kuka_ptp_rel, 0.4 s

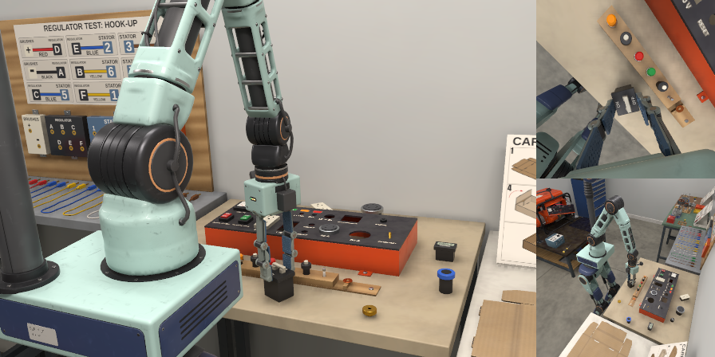R joints 9 28 4 134 -7 18 -64, 365 -34 69, 0 0 -100, 90 -43 0, 46. Torso joints 416. Base. Camera -578 -494 560, 86 43 -28, 43 -90 -6

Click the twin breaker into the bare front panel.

PTP_REL {A1 -0.61, A2 -5.61, A3 -0.89, A4 -3.84, A5 3.83, A6 9.43, A7 6.29}
GRIP(33.7)
